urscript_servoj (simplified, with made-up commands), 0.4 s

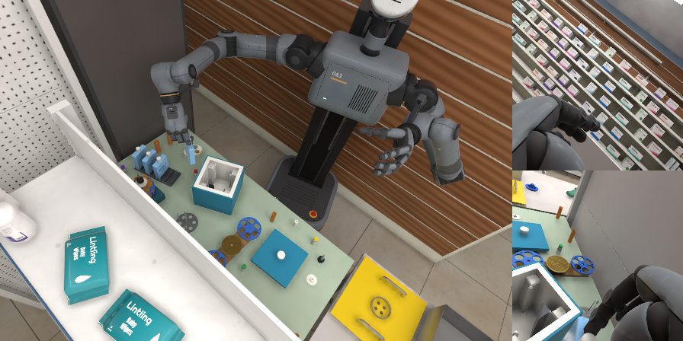R joints -4 77 17 102 102 -74 -21, 498 -458 263, -8 15 -99, 86 51 1, 3, tips 16 32 123, 25 59 125, 6 45 64, -14 43 57. L joints 19 47 9 143 -142 52 -71, 485 80 541, 49 -87 -1, -85 -48 -21, 96, tips 17 13 122, 29 -106 123, 6 -107 125, -18 -107 121. Torso joints 606. Camera 1035 -57 1049, -56 -14 -82, -40 91 12
right: servoj([-0.0692, 1.3430, 0.2919, 1.7726, 1.7814, -1.2864, -0.3657])
right: rq_move(246)
right: set_thumb([0.016, 0.032, 0.123])
right: set_index([0.025, 0.059, 0.125])
right: set_middle([0.006, 0.045, 0.064])
right: set_ring([-0.014, 0.043, 0.057])
left: servoj([0.3252, 0.8185, 0.1561, 2.4931, -2.4792, 0.9068, -1.2445])
left: rq_move(0)
left: set_thumb([0.017, 0.013, 0.122])
left: set_index([0.029, -0.106, 0.123])
left: set_middle([0.006, -0.107, 0.125])
left: set_ring([-0.018, -0.107, 0.121])
set_torso([0.606])

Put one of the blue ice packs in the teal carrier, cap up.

right: servoj([0.0634, 1.3750, 0.2425, 1.7895, 1.9380, -1.4549, -0.5207])
right: rq_move(254)
right: set_thumb([0.018, 0.039, 0.121])
right: set_index([0.024, 0.052, 0.122])
right: set_middle([0.006, 0.044, 0.065])
right: set_ring([-0.013, 0.043, 0.057])
left: servoj([0.3213, 0.8186, 0.1568, 2.4936, -2.4792, 0.9038, -1.2454])
